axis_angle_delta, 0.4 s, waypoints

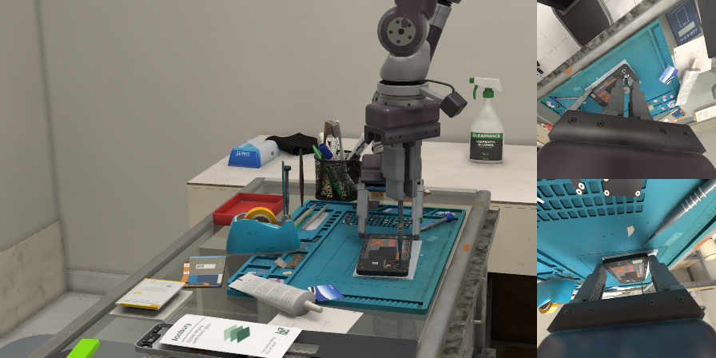R 402 74 25, -8 59 -80, -99 -14 -1, 74. L 355 215 136, 1 0 -100, 66 75 0, 14. Base. Camera 121 1414 486, 33 -91 -26, -94 -33 -3

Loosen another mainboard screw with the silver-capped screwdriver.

right position: 0.0 -0.1 0.0; rotation: -0.01 0.31 -0.95 0.7; gripper: 6.9
left position: 0.0 -0.2 -0.1; rotation: 0.00 0.01 1.00 53.3; gripper: 0.1
base: 0.0 0.0 0.0
